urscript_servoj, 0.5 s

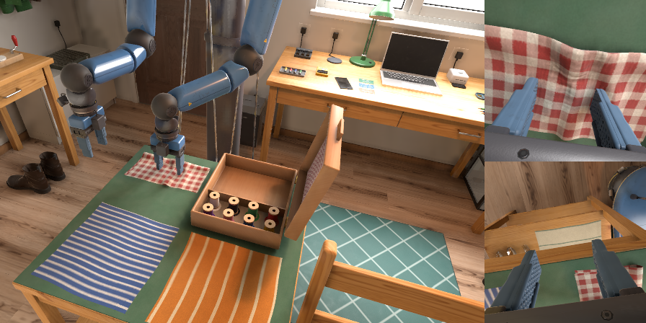R joints 0 9 88 -1 -97 -90, 481 -232 871, 0 0 -100, -100 0 0, 60. L joints -33 9 74 1 -83 33, 412 -21 800, 0 0 -100, -1 100 0, 61. Torso joints 781. Base. Camera 1122 377 1465, -77 -17 -62, -28 96 8
servoj([0.0001, 0.1514, 1.5367, -0.0124, -1.6993, -1.5749]) # right
rq_move(94) # right
servoj([-0.5738, 0.1606, 1.2903, 0.0181, -1.4474, 0.5772]) # left
rq_move(89) # left
set_torso([0.781])
set_base([0.000, 0.000, 0.0000])

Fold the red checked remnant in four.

servoj([0.0004, 0.1523, 1.5347, -0.0123, -1.6985, -1.5751]) # right
servoj([-0.5722, 0.1495, 1.3563, 0.0193, -1.5029, 0.5767]) # left
set_base([0.000, 0.000, -0.0002])
